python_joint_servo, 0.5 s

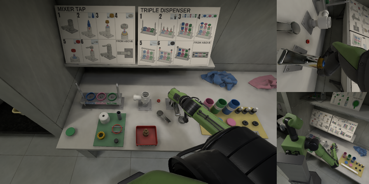R joints -18 42 98 -25 -16, 455 -451 117, 42 -65 -64, 84 54 0, 29, tips 15 17 124, 15 77 126, 7 44 74, -10 40 66. Torso joints 880. Base. Head -25 53. Camera 117 -32 787, 55 -25 -80, -42 -91 0
arm.servo_j([-0.321, 0.734, 1.716, -0.438, -0.281])
arm.gripper.move(0.029)
arm.move_thumb(0.015, 0.017, 0.124)
arm.move_index(0.015, 0.077, 0.126)
arm.move_middle(0.007, 0.044, 0.074)
arm.move_ring(-0.010, 0.040, 0.066)
torso.move(0.880)
base.move(0.000, 0.000, 0.000)
head.move(-0.436, 0.924)

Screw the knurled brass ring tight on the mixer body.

arm.servo_j([-0.393, 0.774, 1.585, -0.004, -0.485])
arm.gripper.move(0.020)
arm.move_thumb(0.015, 0.024, 0.124)
arm.move_index(0.015, 0.074, 0.125)
